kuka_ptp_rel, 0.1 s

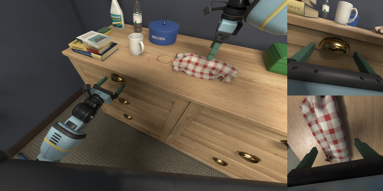R joints 133 24 -85 47 91 -103 -42, 678 -266 958, 0 1 -100, 91 -42 0, 105. L joints 38 28 -18 111 -164 16 -168, 604 196 799, 92 -39 -1, -39 -92 0, 110. Torso joints 308. Base. Head 4 53. Camera 219 6 1200, 61 5 -79, 7 -100 0

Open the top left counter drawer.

L: PTP_REL {A1 0.28, A2 -0.08, A3 -0.15, A4 -0.35, A5 0.01, A6 -0.08, A7 -0.02}
